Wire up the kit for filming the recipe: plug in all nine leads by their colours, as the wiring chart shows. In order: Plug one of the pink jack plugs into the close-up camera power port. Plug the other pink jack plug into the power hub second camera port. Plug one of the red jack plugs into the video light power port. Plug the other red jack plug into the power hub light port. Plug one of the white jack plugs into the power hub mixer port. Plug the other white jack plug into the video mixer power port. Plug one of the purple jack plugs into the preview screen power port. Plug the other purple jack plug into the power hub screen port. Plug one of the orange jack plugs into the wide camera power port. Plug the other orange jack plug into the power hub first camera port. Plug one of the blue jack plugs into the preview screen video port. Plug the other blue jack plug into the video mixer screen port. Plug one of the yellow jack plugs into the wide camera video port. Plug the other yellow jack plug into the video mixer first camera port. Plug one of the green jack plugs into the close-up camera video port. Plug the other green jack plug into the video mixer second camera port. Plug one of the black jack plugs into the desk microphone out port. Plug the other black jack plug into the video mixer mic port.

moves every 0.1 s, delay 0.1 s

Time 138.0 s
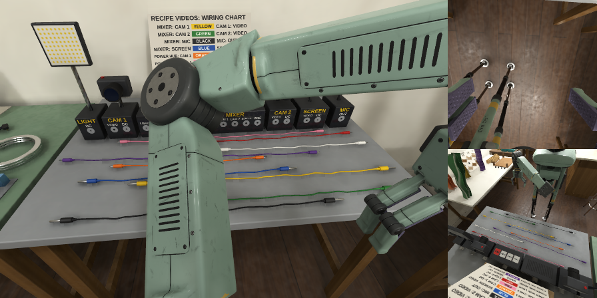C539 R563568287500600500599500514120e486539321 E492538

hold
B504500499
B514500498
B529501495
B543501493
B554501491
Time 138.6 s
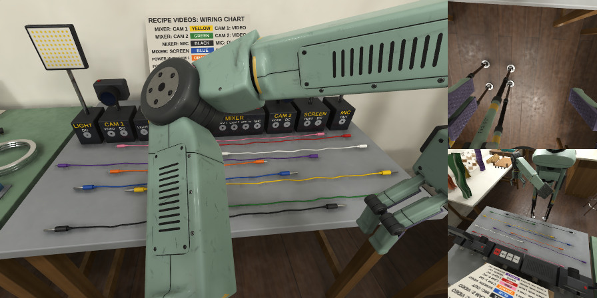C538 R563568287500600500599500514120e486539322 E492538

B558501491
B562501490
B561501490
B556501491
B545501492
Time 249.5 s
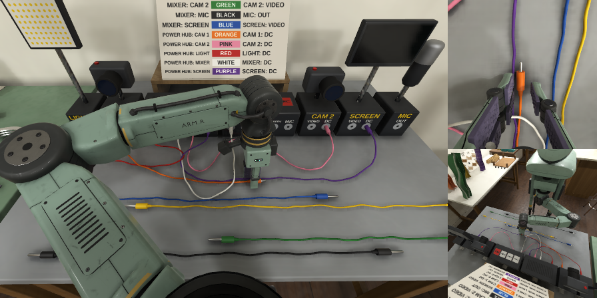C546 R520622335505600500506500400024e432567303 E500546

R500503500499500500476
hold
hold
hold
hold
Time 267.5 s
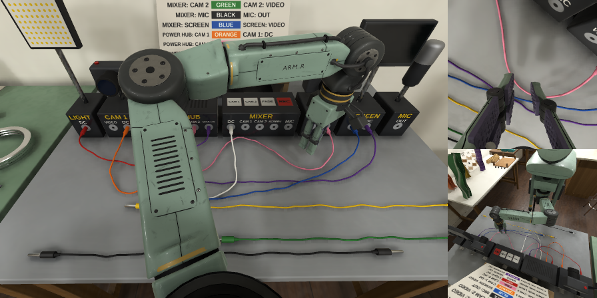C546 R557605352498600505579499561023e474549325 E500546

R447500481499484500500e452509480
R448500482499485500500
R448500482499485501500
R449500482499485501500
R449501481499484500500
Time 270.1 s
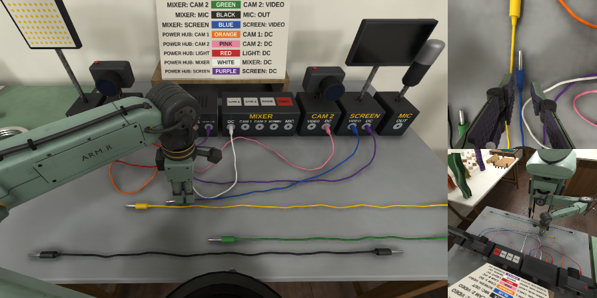C546 R477619322495600499492500600023e414559261 E500546

R500510500
R500504500
R500502500501500500477
hold
hold
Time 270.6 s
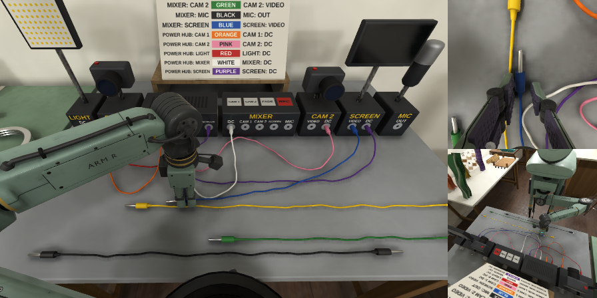C546 R477622322495600500492500600023e413560261 E500546

hold
hold
hold
hold
hold
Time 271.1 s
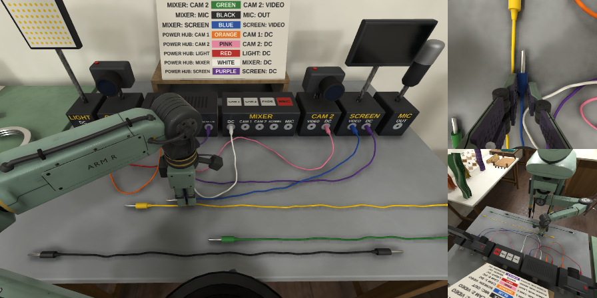C546 R477622322495600500492500600013e413560261 E500546

hold
hold
R500485501500506500500
R502469503500512500500e504486501
R509462509500515501500
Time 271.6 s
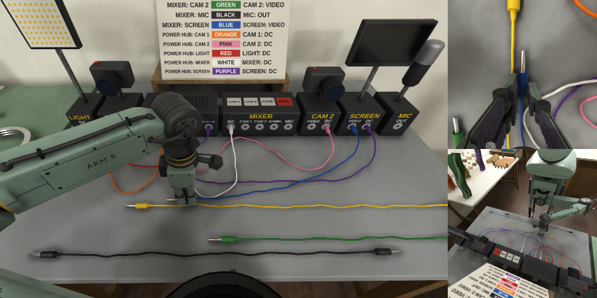C546 R477620322495600500495500600012e413559261 E500546

R516465517500516500500
R520476527499517500500
R520488533499519500500
R520496537500520500500
R519499536501519500500
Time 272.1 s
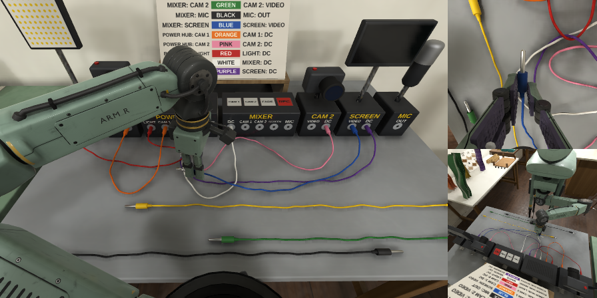C546 R484605333495600501525501597012e419554274 E500546

R519500534501519500500e516501533
R520500532501519500500
R523500529501519500500
R525500526501519500500
R528500522501519500500
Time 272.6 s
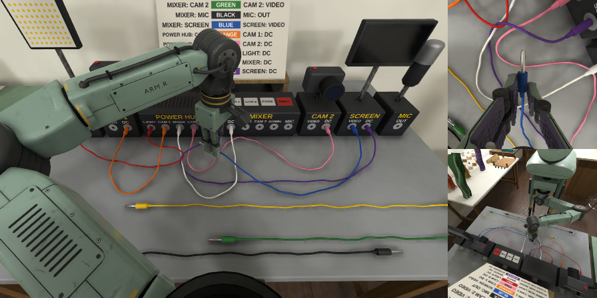C546 R496605350496600502558500582012e428555293 E500546

R530500519501519499500
R533500516501520499500e522501525
R535500512500519500500
R538500509500519500500
R539501508501519500500
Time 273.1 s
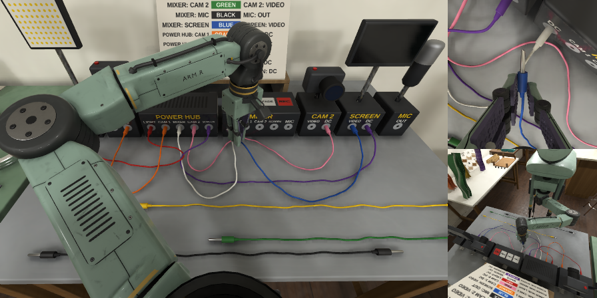C546 R512605360497600504583500556012e440557308 E500546

R538501507501519499500
R537502506500519499500e526501519
R535506508500519500500
R532510508501519500500
R526516508501518499500
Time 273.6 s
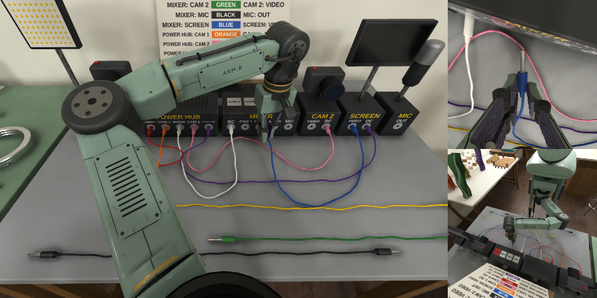C546 R532606364499600504597500524012e454558319 E500546

R518518508500515499500
R510512506500510500500
R504504502
hold
hold
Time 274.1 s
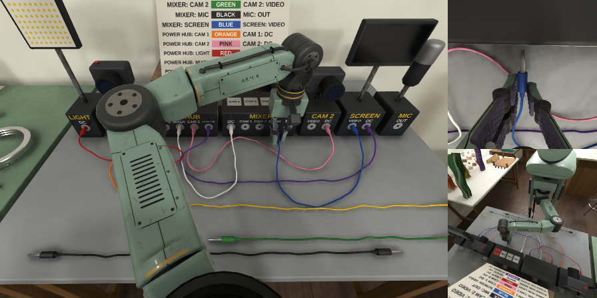C546 R541612367500600505600500502012e461563324 E500546

R499500503
R499500506
R499500508500501500500
R500500508
R500500509e503497501
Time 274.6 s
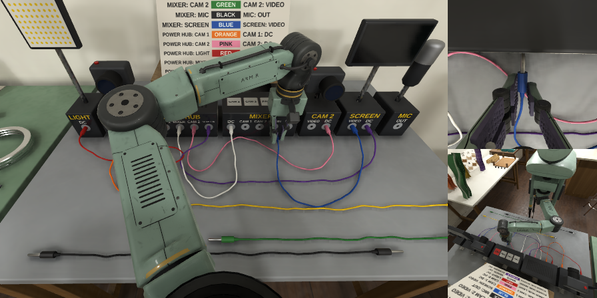C546 R540612370500600505600500501012e461564325 E500546

R500500511
R500500512
R500500514
R500500514
R500500516
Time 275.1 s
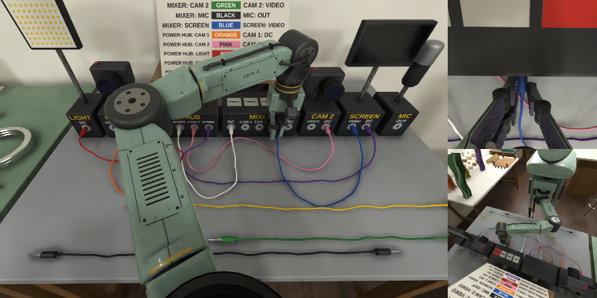C546 R540613374500600503600500501012e464564326 E500546

R500501512
hold
hold
R500500502
R500500499
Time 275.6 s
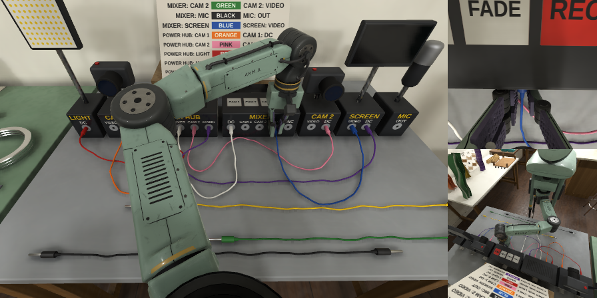C546 R540613377500600503600500501012e465564327 E500546

R500500498
hold
hold
R500500499500500500510
hold
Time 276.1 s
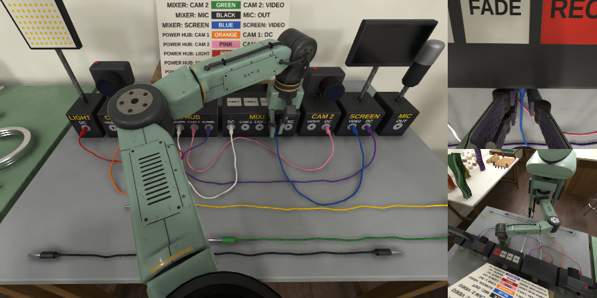C546 R540613376500600505600500501012e464564326 E500546

hold
hold
hold
hold
R500496499500500500513
R500491498500499500525
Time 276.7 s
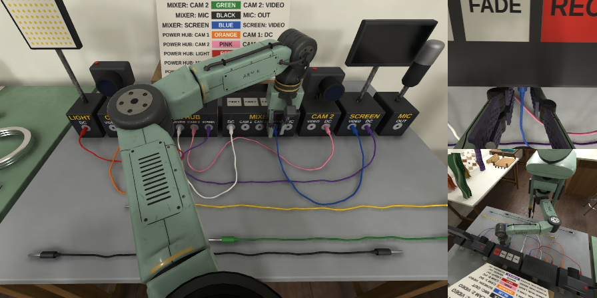C546 R540612376500600505600500501023e464564326 E500546

R499488495500498500500
R496489491500496500523e494491495
R490490482500490500500e486490491
R482490475500484500500e478490486
R473492472499482500500e470492481
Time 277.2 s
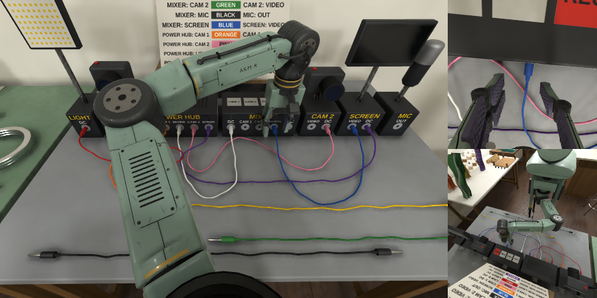C546 R537607370500600505599500512050e461560324 E500546

R465496473499481500500e465495477
R460498474499481500500e463498474
R457499475499482500500e462499470
R454500475499481500500e462498466
R454500475499481500500e464498463
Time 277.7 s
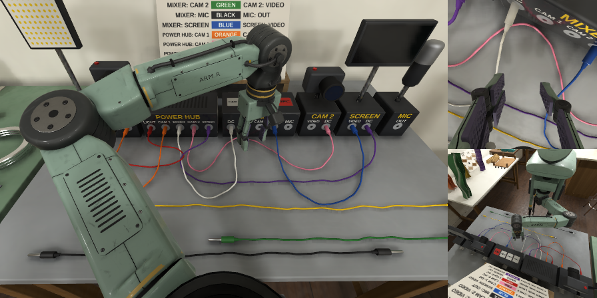C546 R517605356498600505589499545050e443558311 E500546

R454500475499481500500e467498461
R453500475499481501500
R453500476499481501500
R454500476499482500500
R454500475500481500500
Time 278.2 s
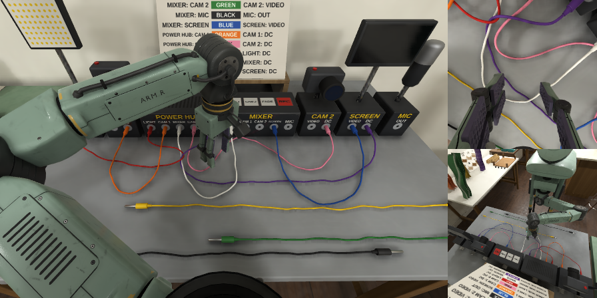C546 R491605342497600504566499575050e422558285 E500546

R454500474500481500500e479501450
R454500475499481500500e483500450
R454500476499481501500
R455501476499482501500
R455500476499481500500e493501451
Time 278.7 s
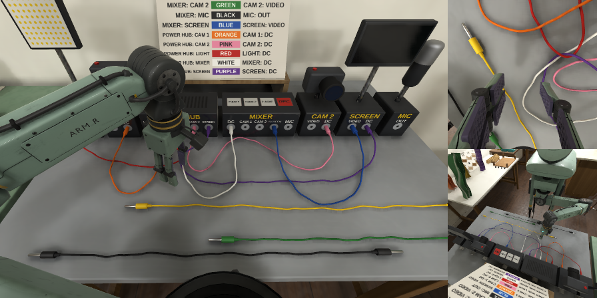C546 R469605330496600503539499592050e414559263 E500546

R458500477500481500500e499489449
R462501479500481501500e503484454
R469501482499482501500e503490464
R475502485499483500500e503496474
R486501491500489500500e502499486
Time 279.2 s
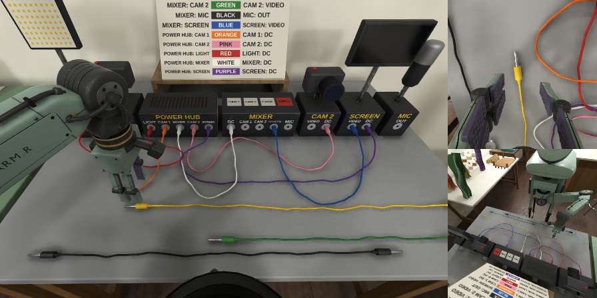C546 R449606319495600501506499600050e413556239 E500546

R495500497
hold
hold
R504509501499500500489
R509517501499499500478
R511522501
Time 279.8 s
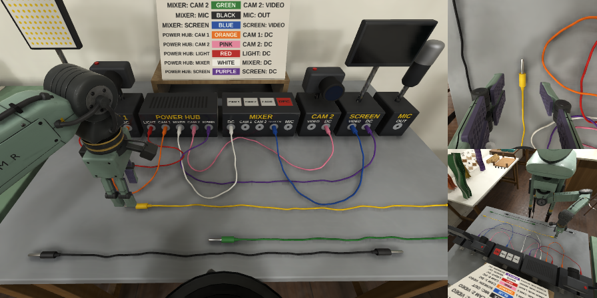C546 R447608317495600500499500600048e413557236 E500546

R510520500500499501479
R508520500
R505519500
R502519500
R500517500e499505500
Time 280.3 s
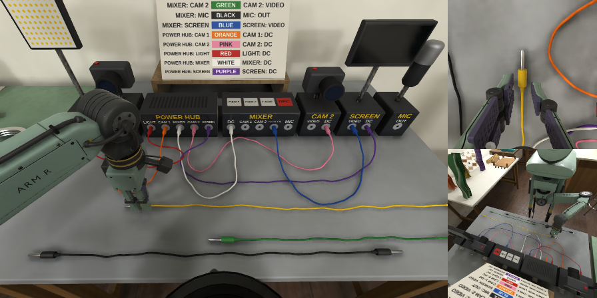C546 R451619317494600500498500600025e411562238 E500546

R500509500
hold
R500500500
R500500500500500500475
hold
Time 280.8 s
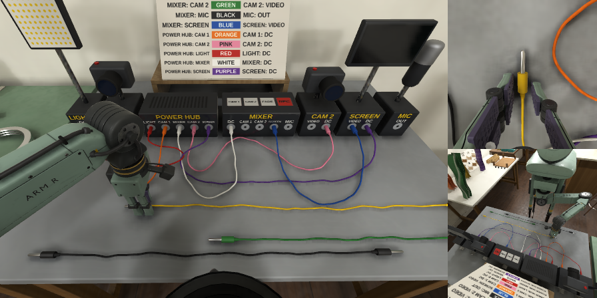C546 R451623317494600500498500600025e411562238 E500546

hold
R500500500
hold
hold
hold
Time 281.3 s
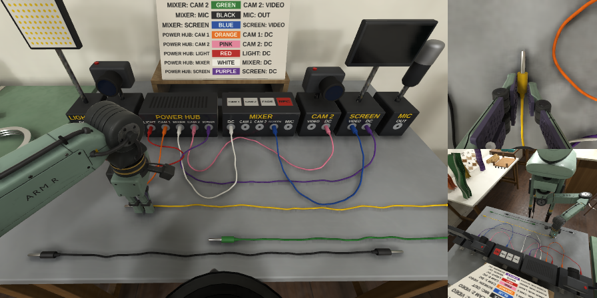C546 R451623317494600500498500600013e411562238 E500546

hold
hold
hold
R500484501502505500500
R498468503503511499500
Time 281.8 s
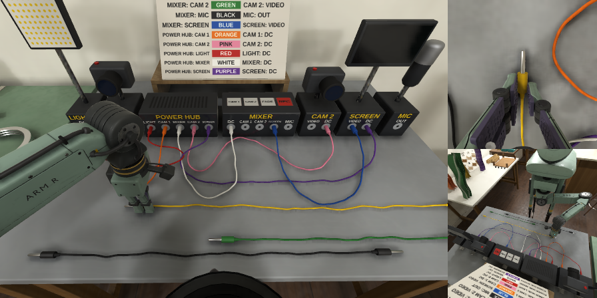C546 R452620318494600501501499600012e412561238 E500546

R492462508503514499500
R486465516503515500500
R482476522504517500500e500499507
R480488523504518499500
R481497523505519499500
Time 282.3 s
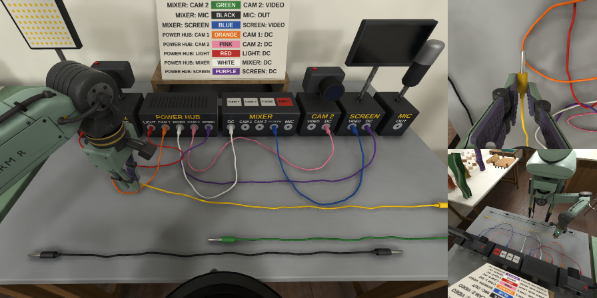C546 R445606325497600508526493596012e412560238 E500546

R482499523505519499500
R482500522504518498500
R482500522504518498500
R482500522504518498500e498511509
R482500522504518498500e499509512
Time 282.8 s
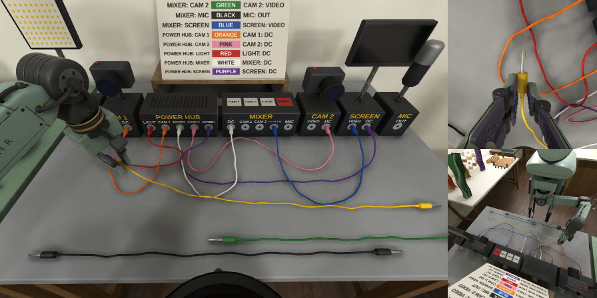C546 R436605337505599515557485581012e410568243 E500546

R482500521504518497500e499511513
R482500521504518497500e499512514
R482499522504519497500e500509518
R482500522503519497500
R482501522503519497500
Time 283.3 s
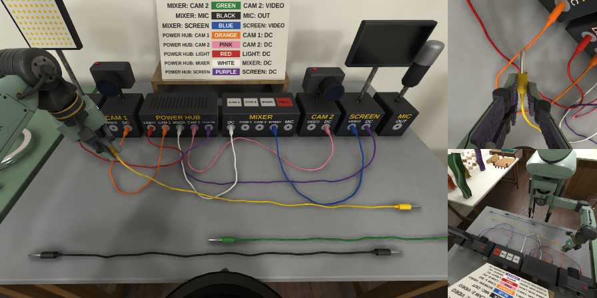C546 R425605350518597517581475553012e410574253 E500546

R482500522503518497500
R483501521502518497500
R483503520502518497500
R483507520502518496500
R484511519501518496500
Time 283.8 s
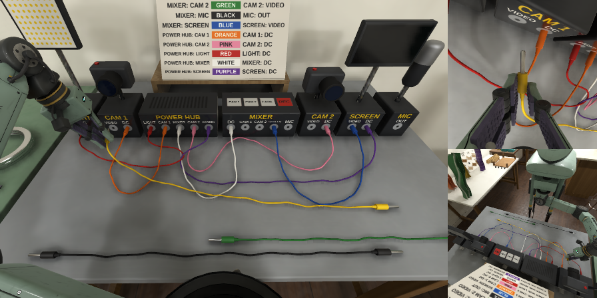C546 R416607361531594512592467522012e413577269 E500546

R486517517501517497500
R489519513501514498500e509503524
R493513508500509499500e507501515
R498504503e503500505
Re500499499
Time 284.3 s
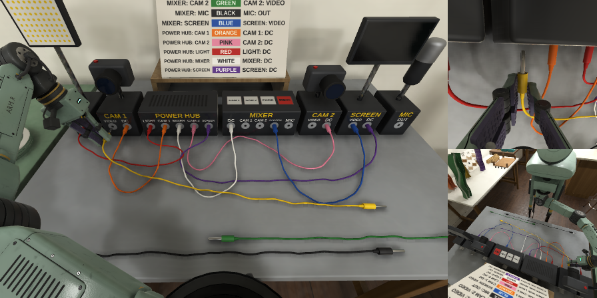C546 R411612367537593506593463502012e417577280 E500546

hold
hold
hold
hold
R499500503
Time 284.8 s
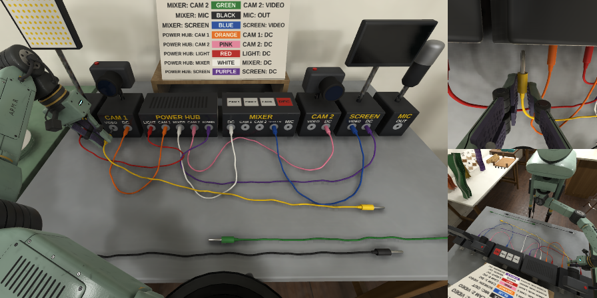C546 R411613366537593506593463502012e417578280 E500546

R499500506
R500501508500501500500
R500500508
R500500510
R500500511
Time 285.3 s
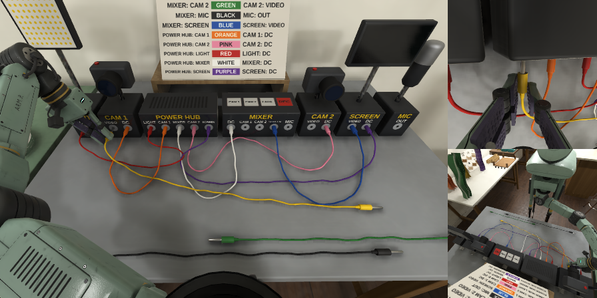C546 R411613371537593505593463502012e419577285 E500546

R500500512
R500500514
R500500514
R500500515502499501500
R500500513
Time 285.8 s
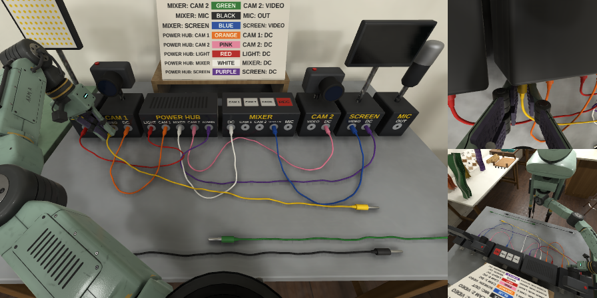C546 R411613375537593504593463502012e422576291 E500546

hold
hold
R500500502
R500500499
R500500499
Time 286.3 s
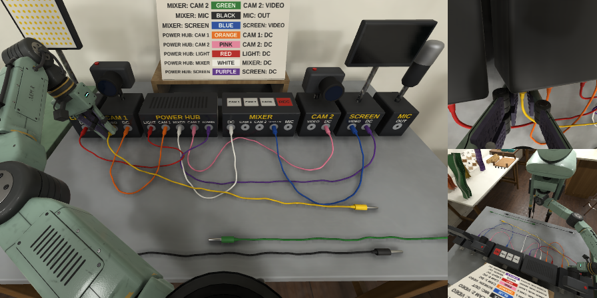C546 R411614376536593505593463502012e422576291 E500546

hold
hold
R500500499500500499510
hold
hold
hold
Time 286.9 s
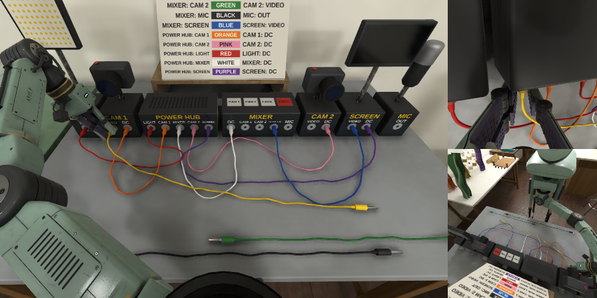C546 R411614375537593506593463502018e422576291 E500546

hold
hold
R504487491500505502500e496492491
R510476481500510503500e492487482
R521478475501514503503e488482474
R533488473501517503500e487480469
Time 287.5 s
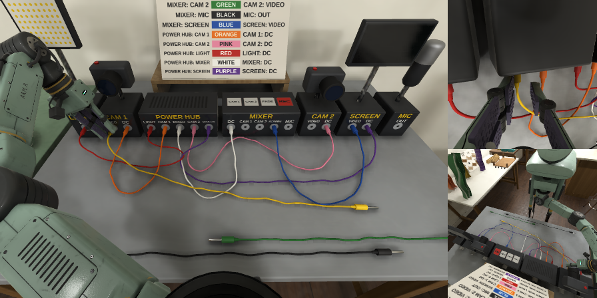C546 R413608372535594503594465496022e420573287 E500546

R544495475500517503500e490484473
R551498479500515503500e493494480
R554500482500514502500e496498488
R555500484500513502500e498499493
R555500485500512502500e500499499
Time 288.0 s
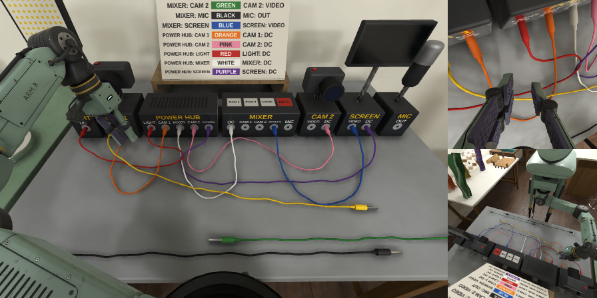C546 R435605360529596496591471469025e415567274 E500546

R556499485501512502500e500500500
R554500485501512501500e501500503
R555500485501512501500e503497507
R555500485501512501500e505496512
R556499485501512501500e507496516
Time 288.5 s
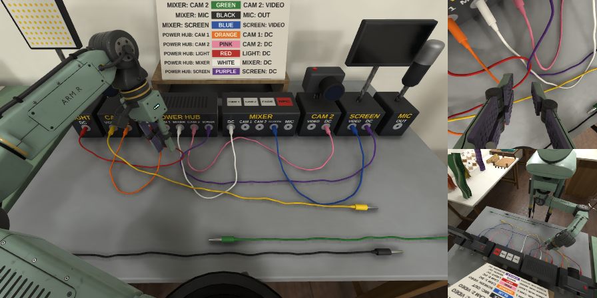C546 R464605351523597492583476450025e416566275 E500546

R555500485501512502500e508495518
R554500485502512502500e511495522
R556500484502513501500e513493524
R554500485501512501500e515493526
R555500485502512501500e519493530
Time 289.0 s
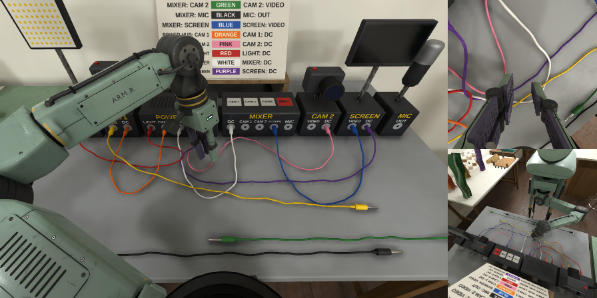C546 R493605343517598490570481431025e421563285 E500546

R554500485502512501500e522492531
R553500485502511501500e525492532
R554500485502511501500e529491533
R554500486502512500500e534497536
R554500485502512500500e537499536
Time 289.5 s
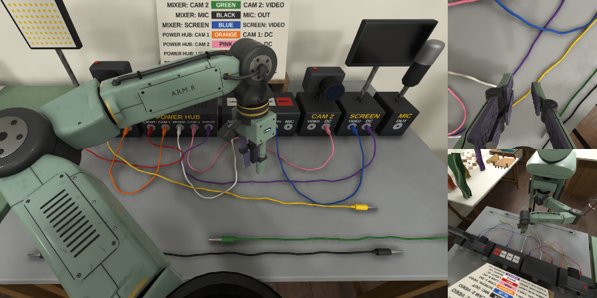C546 R525605334511599491553487416025e438557306 E500546

R554500485502512500500
R554500485503512501500
R553499486503511501500e547489527
R555500485503512500500e551490525
R553500485502512500500e551493521
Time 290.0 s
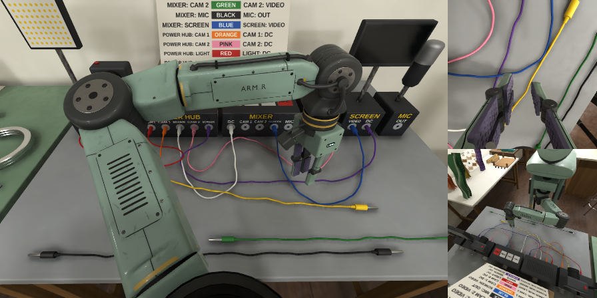C546 R551605327507599493535491407025e458554320 E500546

R553501485502512500500e553494518
R552502485503513500500e553496515
R548504487504515500500e550498511
R541509489504517499500e543503508
R531512491504516499500e532505505
